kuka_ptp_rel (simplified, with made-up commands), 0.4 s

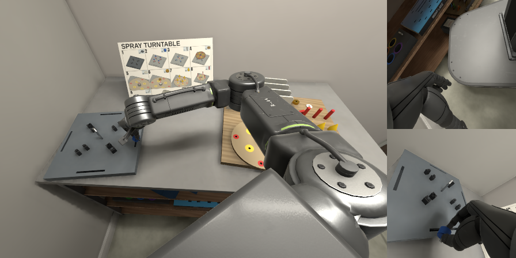R joints 75 33 -87 110 44 -71 58, 513 -32 913, 1 -5 -100, 92 40 -1, 5, tips 13 27 104, 14 51 105, 6 38 53, -8 36 47, -19 35 43. L joints 13 35 -105 61 -12 -19 64, 110 258 432, -30 35 -89, -57 68 46, 81, tips 13 10 103, 18 -89 104, 3 -90 105, -11 -90 102, -24 -88 86. Torso joints 712. Base. Head -32 52. Camera 117 -40 1376, 52 -33 -79, -53 -85 0

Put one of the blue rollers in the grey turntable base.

R: PTP_REL {A1 2.04, A2 -13.90, A3 -2.60, A4 -15.33, A5 0.52, A6 1.39, A7 5.61}
R: GRIP(0.0)
L: PTP_REL {A1 -0.09, A2 -0.13, A3 0.08, A4 -0.24, A5 -0.10, A6 0.08, A7 0.06}
